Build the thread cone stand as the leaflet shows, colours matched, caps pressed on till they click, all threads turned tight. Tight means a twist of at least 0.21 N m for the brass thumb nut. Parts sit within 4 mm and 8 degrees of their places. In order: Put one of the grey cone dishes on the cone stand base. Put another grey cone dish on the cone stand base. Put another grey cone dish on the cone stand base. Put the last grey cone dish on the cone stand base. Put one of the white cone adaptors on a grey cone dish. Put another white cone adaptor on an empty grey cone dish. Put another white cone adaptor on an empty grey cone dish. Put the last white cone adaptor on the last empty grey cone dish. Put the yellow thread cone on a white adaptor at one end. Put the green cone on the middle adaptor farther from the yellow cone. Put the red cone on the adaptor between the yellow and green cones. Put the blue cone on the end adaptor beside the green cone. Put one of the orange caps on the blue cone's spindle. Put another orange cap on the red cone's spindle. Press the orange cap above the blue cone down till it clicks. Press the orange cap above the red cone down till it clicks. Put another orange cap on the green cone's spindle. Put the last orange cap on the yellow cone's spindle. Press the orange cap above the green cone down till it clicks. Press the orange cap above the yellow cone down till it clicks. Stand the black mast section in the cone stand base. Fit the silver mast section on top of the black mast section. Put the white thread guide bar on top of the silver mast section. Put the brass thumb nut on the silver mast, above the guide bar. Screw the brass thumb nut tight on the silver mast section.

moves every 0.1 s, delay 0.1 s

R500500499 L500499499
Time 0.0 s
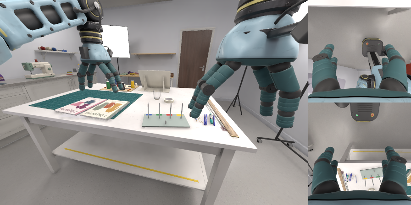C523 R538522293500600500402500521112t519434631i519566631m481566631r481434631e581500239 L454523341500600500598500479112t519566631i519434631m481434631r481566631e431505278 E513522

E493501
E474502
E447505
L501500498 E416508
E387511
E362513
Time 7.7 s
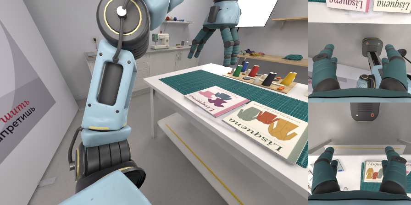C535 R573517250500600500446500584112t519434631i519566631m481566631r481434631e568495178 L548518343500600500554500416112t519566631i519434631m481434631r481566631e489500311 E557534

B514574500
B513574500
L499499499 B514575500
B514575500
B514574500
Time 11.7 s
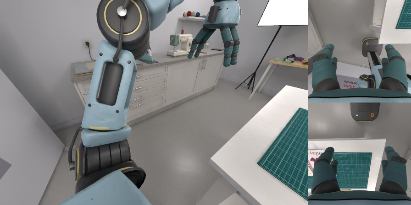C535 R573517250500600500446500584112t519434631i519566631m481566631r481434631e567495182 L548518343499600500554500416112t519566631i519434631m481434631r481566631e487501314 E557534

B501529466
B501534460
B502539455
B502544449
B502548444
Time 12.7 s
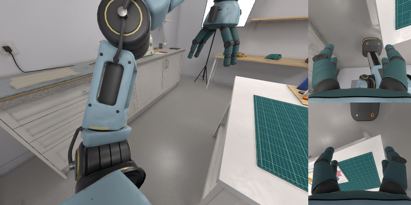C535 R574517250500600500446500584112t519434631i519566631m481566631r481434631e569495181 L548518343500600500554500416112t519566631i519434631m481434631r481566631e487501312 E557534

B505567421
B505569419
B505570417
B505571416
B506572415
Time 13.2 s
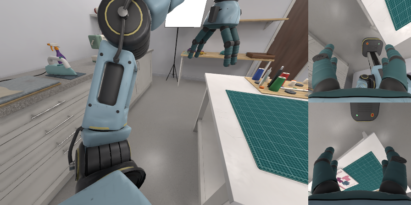C535 R574517250500600500446500584112t519434631i519566631m481566631r481434631e570495181 L549518343500600500554500416112t519566631i519434631m481434631r481566631e488501312 E557534

B506572416
B506571416
B505570417
B505569418
B505568421
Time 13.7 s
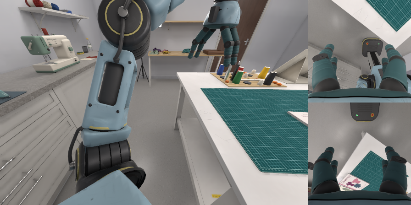C535 R574517250500600500446500584112t519434631i519566631m481566631r481434631e570495180 L549518343500600500554500416112t519566631i519434631m481434631r481566631e488501311 E557534

B505566423
B504563426
B504560429
B503556434
B503553438
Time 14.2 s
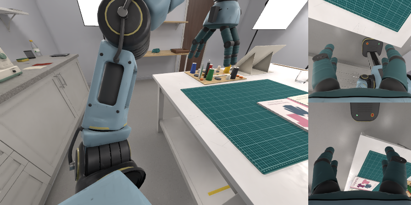C535 R574517250500600500446500584112t519434631i519566631m481566631r481434631e569495180 L549518343500600500554500416112t519566631i519434631m481434631r481566631e488501312 E557534

B503549443
B502545447
B501539453
B501535459
B501530465
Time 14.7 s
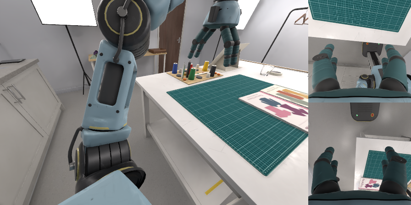C535 R574517250500600500446500584112t519434631i519566631m481566631r481434631e568495180 L548518343500600500554500416112t519566631i519434631m481434631r481566631e488500313 E557534

B501525471
B501519477
B500514484
B500508490
B500504496
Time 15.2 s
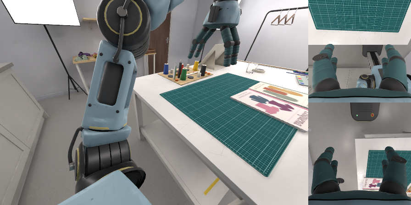C535 R573517250500600500446500584112t519434631i519566631m481566631r481434631e567495180 L548518343500600500554500416112t519566631i519434631m481434631r481566631e488500314 E557534

B500504500
B500509501
B500516500
B500524500
B500530500
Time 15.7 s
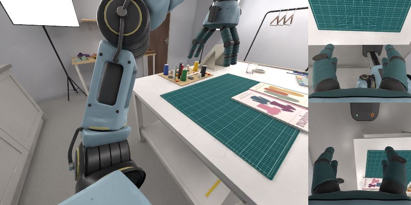C535 R573517250500600500446500584112t519434631i519566631m481566631r481434631e566495181 L548518343499600500554500416112t519566631i519434631m481434631r481566631e488501314 E557534

B500535500
B500540499
B500546499
B500551500
B500555500
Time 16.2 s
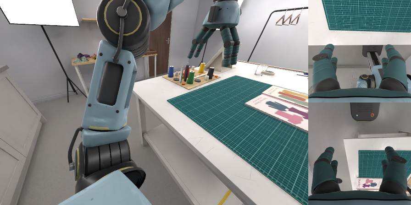C535 R573517250500600500446500584112t519434631i519566631m481566631r481434631e567495179 L548518343499600500554500416112t519566631i519434631m481434631r481566631e489501313 E557534

B500559500
B500562500
B500565500
B500567499
B500569499
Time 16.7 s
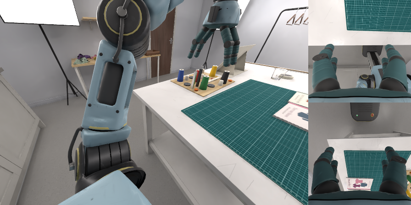C535 R573517250500600500446500584112t519434631i519566631m481566631r481434631e568495178 L548518343500600500554500416112t519566631i519434631m481434631r481566631e490501312 E557534

B500570500
B500571500
B500571500
B500571499
B500569499
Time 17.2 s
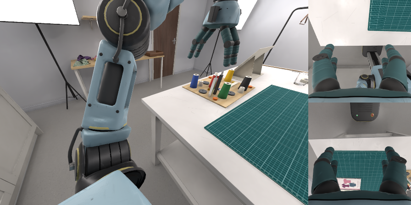C535 R573517250500600500446500584112t519434631i519566631m481566631r481434631e568495178 L548518343500600500554500416112t519566631i519434631m481434631r481566631e490500311 E557534

B500567500
B500565500
B500562500
B500559499
B500555500
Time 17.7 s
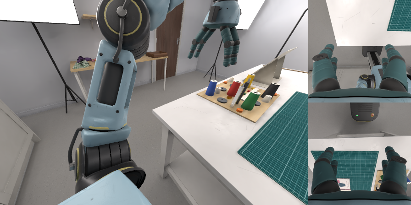C535 R573517250500600500446500584112t519434631i519566631m481566631r481434631e568495178 L548518343500600500554500416112t519566631i519434631m481434631r481566631e490500312 E557534

B500550500
B500545500
B500540499
B500535499
B500529500
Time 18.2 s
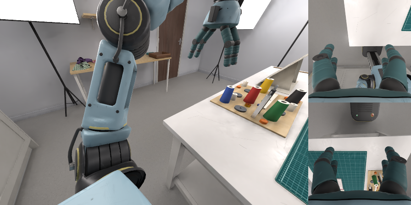C535 R574517250500600500446500584112t519434631i519566631m481566631r481434631e567495179 L548518342500600500554500416112t519566631i519434631m481434631r481566631e489500313 E557534

B500522500
B500516500
B500510500
hold
hold
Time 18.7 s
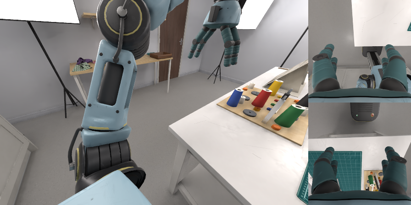C535 R574517250500600500446500584112t519434631i519566631m481566631r481434631e566495180 L548518342500600500554500416112t519566631i519434631m481434631r481566631e488500314 E557534

hold
hold
hold
hold
hold
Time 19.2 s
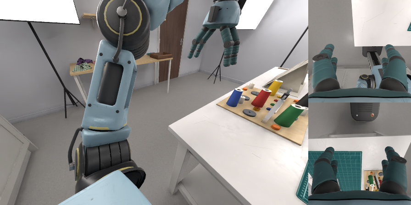C535 R573517250500600500446500584112t519434631i519566631m481566631r481434631e566495181 L548518343500600500554500416112t519566631i519434631m481434631r481566631e488500315 E557534

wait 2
R499497499 L499496499
R499492499e500492501 L499492499e501493500
R499485499e501485501 L499485499e501485500
R499479499e501478500 L500479499e500478501
R499474499e501475501 L499474499e502475500
